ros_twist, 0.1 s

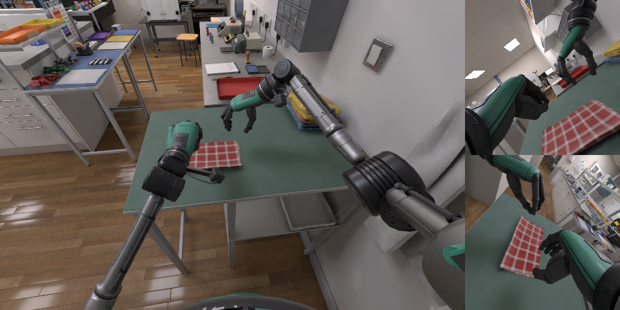R 578 -99 1032, 3 11 -99, 24 96 11, 42, tips 15 18 124, 21 75 125, 4 75 125, -13 76 121, -28 78 109. L 524 31 1051, 69 -15 -71, -69 15 -71, 0, tips 14 -42 124, 21 -51 126, 4 -50 125, -13 -51 122, -28 -53 109. Base. Head -8 45. Camera 92 -11 1422, 68 -10 -73, -14 -99 0

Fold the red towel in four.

right_twist: {linear: {x: 0.001, y: 0.002, z: -0.108}, angular: {x: 0.00, y: 0.00, z: 0.00}}
right_gripper: {position: 0.042}
right_thumb: {thumb_x: 0.000, thumb_y: 0.000, thumb_z: 0.000}
right_index: {index_x: 0.000, index_y: 0.000, index_z: 0.000}
right_middle: {middle_x: 0.000, middle_y: 0.000, middle_z: 0.000}
right_ring: {ring_x: 0.000, ring_y: 0.000, ring_z: 0.000}
right_little: {little_x: 0.000, little_y: 0.000, little_z: 0.000}
left_twist: {linear: {x: 0.001, y: 0.002, z: -0.110}, angular: {x: 0.00, y: 0.00, z: 0.00}}
left_gripper: {position: 0.000}
left_thumb: {thumb_x: 0.000, thumb_y: 0.000, thumb_z: 0.000}
left_index: {index_x: 0.000, index_y: 0.000, index_z: 0.000}
left_middle: {middle_x: 0.000, middle_y: 0.000, middle_z: 0.000}
left_ring: {ring_x: 0.000, ring_y: 0.000, ring_z: 0.000}
left_little: {little_x: 0.000, little_y: 0.000, little_z: 0.000}
cmd_vel: {linear: {x: 0.000, y: 0.000}, angular: {z: 0.00}}
head: {pan: 0.00, tilt: 0.00}
